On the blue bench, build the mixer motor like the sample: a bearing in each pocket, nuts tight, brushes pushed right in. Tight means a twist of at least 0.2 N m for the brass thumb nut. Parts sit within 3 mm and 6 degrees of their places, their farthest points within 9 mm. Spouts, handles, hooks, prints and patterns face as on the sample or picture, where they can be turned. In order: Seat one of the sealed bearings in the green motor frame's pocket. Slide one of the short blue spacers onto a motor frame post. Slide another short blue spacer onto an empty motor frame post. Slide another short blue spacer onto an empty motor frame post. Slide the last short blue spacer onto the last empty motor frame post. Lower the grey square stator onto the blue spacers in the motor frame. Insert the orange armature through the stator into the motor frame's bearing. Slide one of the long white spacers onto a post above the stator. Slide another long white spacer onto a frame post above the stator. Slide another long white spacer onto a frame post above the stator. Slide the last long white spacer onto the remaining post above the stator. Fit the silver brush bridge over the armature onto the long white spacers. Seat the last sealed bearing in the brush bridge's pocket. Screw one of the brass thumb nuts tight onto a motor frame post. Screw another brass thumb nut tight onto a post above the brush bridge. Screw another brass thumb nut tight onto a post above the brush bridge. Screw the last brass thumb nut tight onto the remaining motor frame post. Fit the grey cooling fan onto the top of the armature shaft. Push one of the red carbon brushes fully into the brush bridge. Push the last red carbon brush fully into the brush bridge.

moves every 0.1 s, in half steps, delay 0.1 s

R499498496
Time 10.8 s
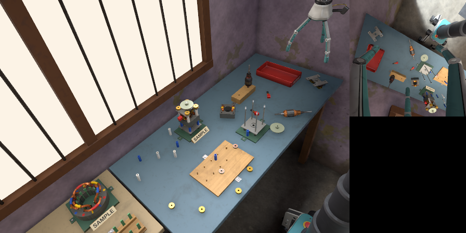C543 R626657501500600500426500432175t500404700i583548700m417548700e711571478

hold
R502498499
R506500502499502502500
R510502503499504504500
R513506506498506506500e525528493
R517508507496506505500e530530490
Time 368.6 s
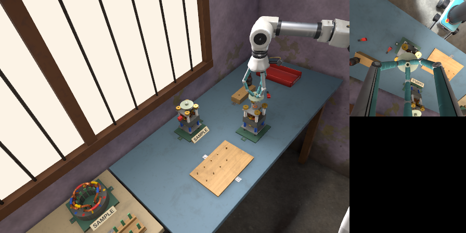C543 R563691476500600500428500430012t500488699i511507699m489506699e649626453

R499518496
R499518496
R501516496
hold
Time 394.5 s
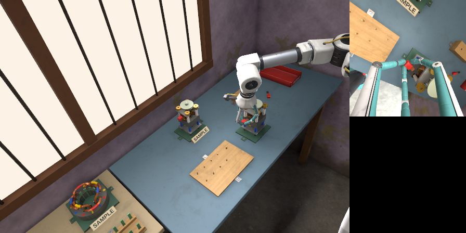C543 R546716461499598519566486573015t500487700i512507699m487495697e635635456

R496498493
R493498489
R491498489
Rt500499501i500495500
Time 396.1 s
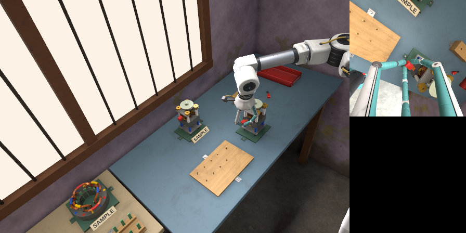C543 R546716459503598521566482573014t500488699i512507700m486497698e630634456

R509496505
R511496505
R507498504
Rt500503500i499501499
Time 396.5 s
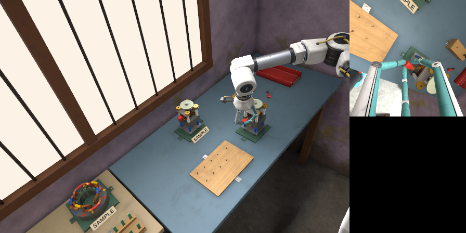C543 R546715460507597524565477572015t500487699i512506700m486496697e628633456

Rt500503501i498502499
Ri497503499
Rt500505500i495503499
Rt500508498i494501499
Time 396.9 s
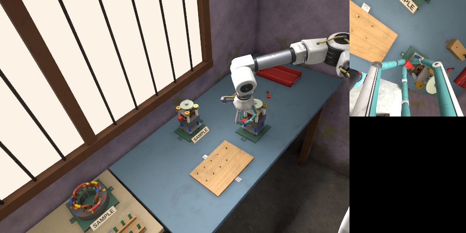C543 R547715461507597524565477572016t500486701i513507700m487495697e629633456

R499498496i494500498
R496500493
R493500489
R491498487
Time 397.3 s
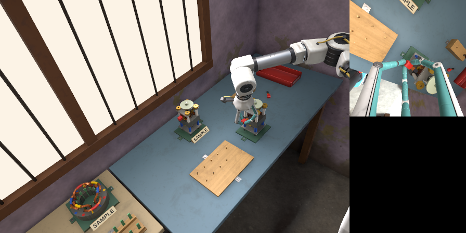C543 R546715460507597524565477572015t500488701i511510700m486497698e628633456

Rt500500499i500494500
Rt500497499i500493500
Ri499493500
Rt500500499i498493500
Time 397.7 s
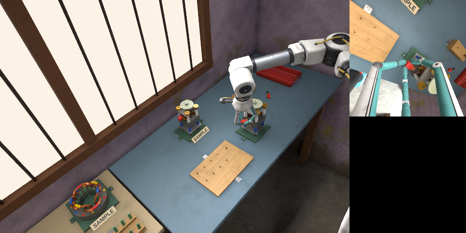C543 R545715459507597524565477572015t500488700i513508700m486498698e627633456

Rt500503499i496495499
Rt500506499i494497498
hold
hold
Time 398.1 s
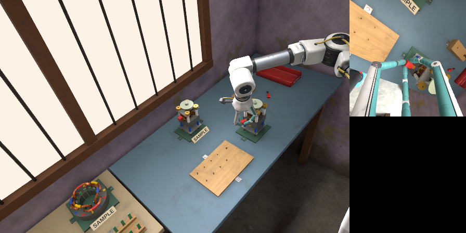C543 R545715459507597524565477572014t500487699i514505701m487498698e627633456

hold
hold
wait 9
R501502496505494497500
R501504496510488495500e488492499
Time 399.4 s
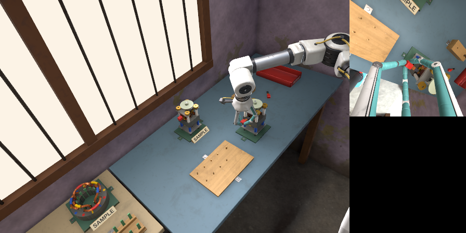C543 R545715459507597524565477572013t500489699i513506701m486498698e627633456

R501506496513482491500
R501504496513484491500
R501502496508488494500
hold
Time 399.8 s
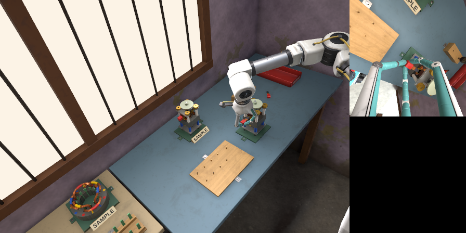C543 R545716459509595531558470576013t500489699i513506701m486498698e624631455

hold
hold
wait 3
R504498499
R510498503
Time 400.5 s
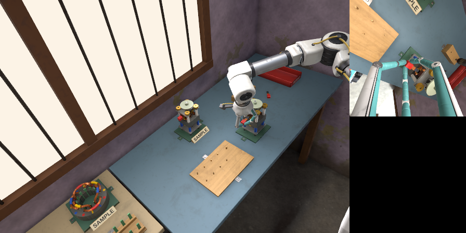C543 R546717459509594532555468577013t500489699i513506701m486498698e624631455

R512498508
R512496508
R510496507t500501500i498502499
R510498507t500502500i497504499
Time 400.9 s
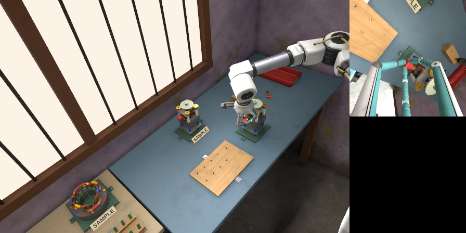C543 R547717460509594532556468577014t500488700i513505700m486497698e626631456

R508498507t500505499i497505499
Rt500508497i496504498
Rt500508497i495502498
Rt500508497i494500498
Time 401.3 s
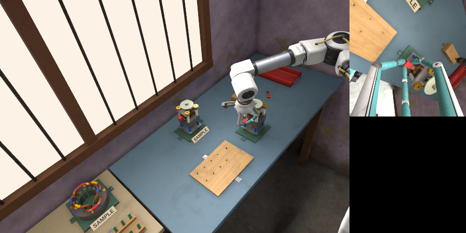C543 R548716461509594532555469577016t500486701i513509700m487496697e627631456

hold
hold
hold
hold
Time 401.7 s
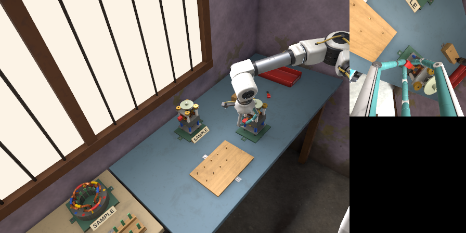C543 R548716461509594532555469577016t500487700i512509699m487496697e627631456

hold
R508496507502506499500t500504499i498495500
R512496510502512499500t500507499i497492501
R513496512502514501500t500509498i496491500
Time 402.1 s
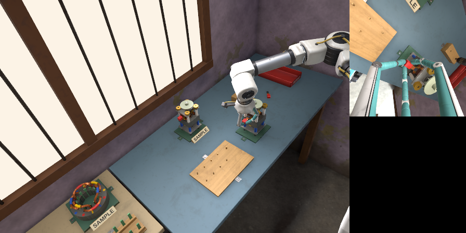C543 R548716461509594532556469577016t500486700i513508699m486496697e627631456

R513496512500514500500t500515496i494494499
R512496510t500521494i492498498
R510496507501506498500t500525492i490501496
hold
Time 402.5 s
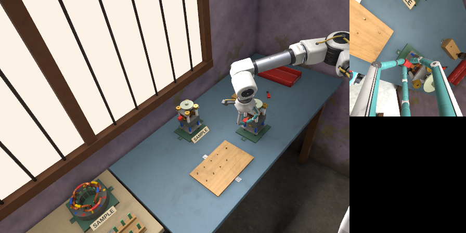C543 R549716463511594531561469573016t500484701i513504701m487497698e628631456

hold
Rt500500499i498497498
R507500504502504499500t500499499i497494498
R509498505510516503500t500499498i496492497
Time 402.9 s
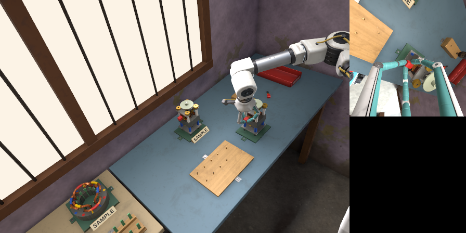C543 R550716463512594531562469572014t500489700i513509700m486499698e628631456

R509498505515528505500t500503497i493493496
R509498505521526498500t500508497i491495496
R510500507522518488500t500514497i488499497
R514502510517508486500
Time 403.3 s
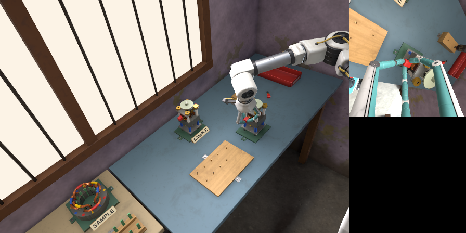C543 R551716464514592536570465562018t500482699i514502699m487496697e626631456

R518502516
Rt500512499i495507500
R521500514t500515499i493511500
Rt500516498i490513499
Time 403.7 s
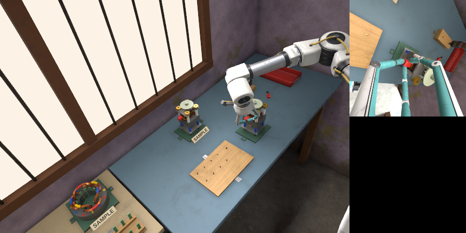C543 R552715465520589541570458558018t500483700i514504700m487497697e623630455

R512502508t500520496i487511498
Rt500523493i485507497
Rt500524490i483503495
hold
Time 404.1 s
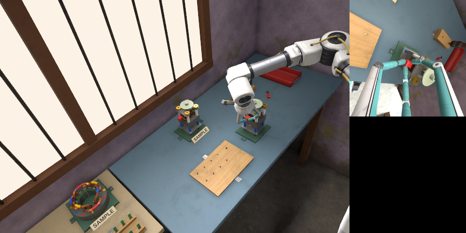C543 R552715465519589541570458558016t500488702i514511701m487499698e623630455

hold
R516500509
R517500511
R519500512
hold
Rt500499500i498493499
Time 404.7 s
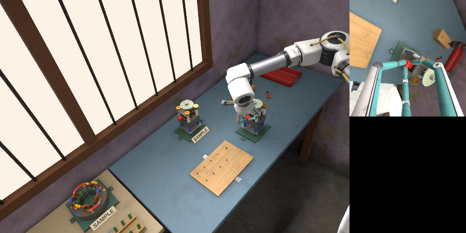C543 R552716465519589541569458558015t500489700i513511700m486499698e623630455

Ri497490498
R516502511502504499500t500502499i495487497
Rt500509497i491491497
Rt500517495i488496496
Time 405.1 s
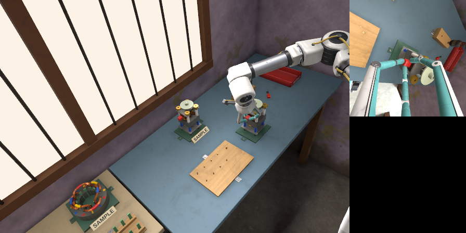C543 R553715466520589541570458558019t500482701i515503700m487497697e624630455

R507504504t500516496i490500497m502500499
R504500499t500504499i497500499m501500500
R502492494t500498501i501499500m500499500
R499480489t500497501i502499500m499500500
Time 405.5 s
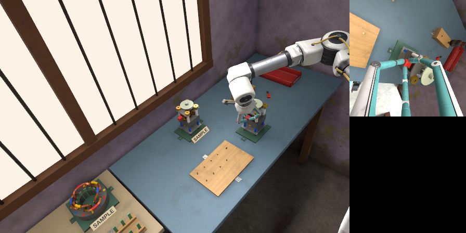C543 R553715466520589541570458557018t500483700i514503700m486497697e624630455

R494468484t500497500i502501500m498501500e489482495
R492460479t500497500i502502500m497502500e488474492
R490460478t500495500i505505500m495506501e492476493
R492472483t500498499i503506500m496509501e495488496
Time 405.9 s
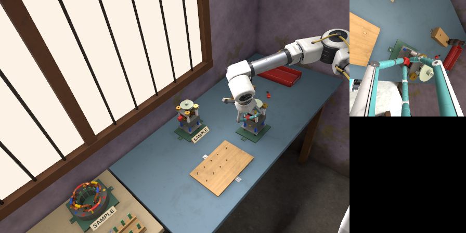C543 R553711465520589542570457557024t500479701i517503700m485498698e622627454

Rt500500499i501506500m498509502
Rt500502499m499507501
hold
Rm500503500
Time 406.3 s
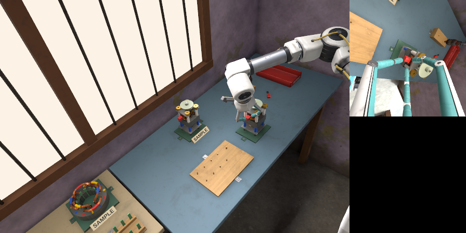C543 R552708463521588542570457557031t500477700i519510700m481508699e621626454

Ri500501499
hold
Ri500501500
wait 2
R498510499499500498500
R497520503497500497500
R496532505495500494500
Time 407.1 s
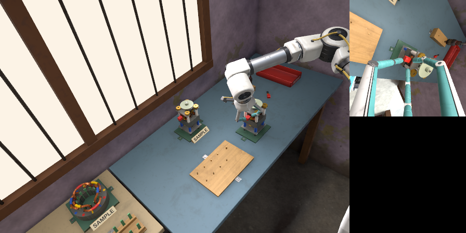C543 R552708463521588542570457557032t500478700i519511700m481511699e621626454

R496534507495500494500
R496532505495498494500
R496528505495498496500
R497516503497500497500
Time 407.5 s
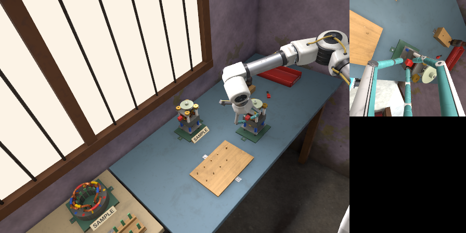C543 R551714464524589539569456558032t500478700i519511700m481511699e618629454

hold
R499500498
hold
hold
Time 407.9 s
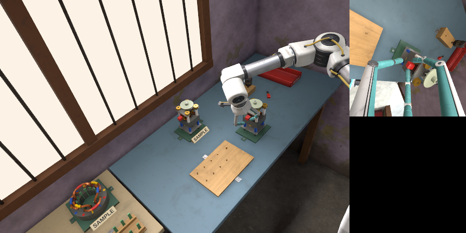C543 R551717465525589537568456559032t500478700i519511700m481511699e617630454

Ri490494500m511493500
Ri486492500m513492500
hold
Ri488494499m516492498
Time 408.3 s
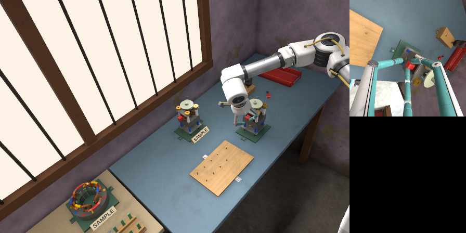C543 R551717465525589538568456559023t500478700i513507701m486507701e617630454

Ri482492495m518492496
Ri482492495
hold
Ri482494495m518494495
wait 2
R499502498493498496500
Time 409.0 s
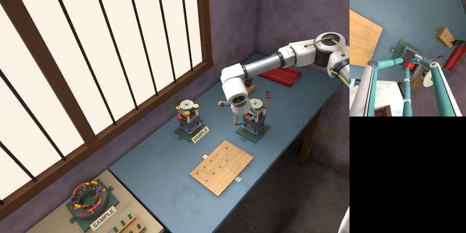C543 R551716465525589538568456559021t500478700i512505703m487505703e617630454

R496502499486498490500
R496502501484500485500
R494502498486500485500
R497500497490500491500
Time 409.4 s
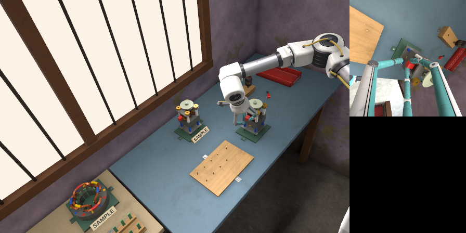C543 R551716465530590533565456561021t500478700i513505703m487505703e615631454

hold
R499500496
hold
hold
